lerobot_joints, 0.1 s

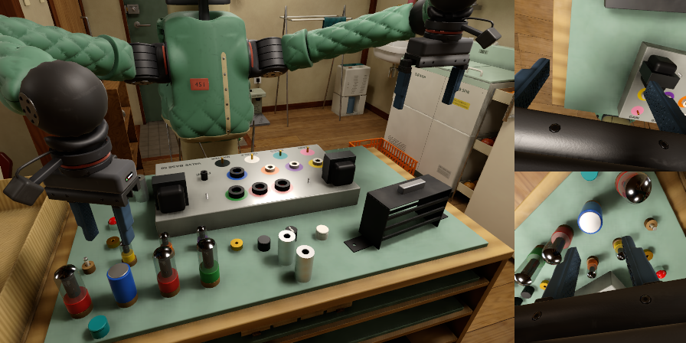R joints 115 38 -114 83 -70 84 -117, 895 -254 142, -1 0 -100, -39 -92 0, 49. L joints 121 55 -105 97 109 -99 41, 768 371 259, 0 0 -100, 0 -100 0, 110. Torso joints 489. Base. Camera 1303 -129 470, -83 22 -51, 25 97 0
{"right_j1.pos": 114.9, "right_j2.pos": 38.2, "right_j3.pos": -114.0, "right_j4.pos": 83.4, "right_j5.pos": -69.8, "right_j6.pos": 84.5, "right_j7.pos": -116.7, "right_grip.pos": 45, "left_j1.pos": 121.4, "left_j2.pos": 55.3, "left_j3.pos": -104.9, "left_j4.pos": 97.4, "left_j5.pos": 108.5, "left_j6.pos": -98.6, "left_j7.pos": 41.2, "left_grip.pos": 100, "t1.pos": 488.7, "forward.pos": 0.0, "left.pos": 0.0, "turn_left.pos": 0.0}

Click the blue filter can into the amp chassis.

{"right_j1.pos": 112.8, "right_j2.pos": 37.0, "right_j3.pos": -114.2, "right_j4.pos": 81.2, "right_j5.pos": -70.9, "right_j6.pos": 82.8, "right_j7.pos": -117.1, "right_grip.pos": 45, "left_j1.pos": 121.5, "left_j2.pos": 55.4, "left_j3.pos": -104.8, "left_j4.pos": 97.5, "left_j5.pos": 108.5, "left_j6.pos": -98.7, "left_j7.pos": 41.2, "left_grip.pos": 100, "t1.pos": 488.6, "forward.pos": -0.1, "left.pos": 0.1, "turn_left.pos": 0.0}
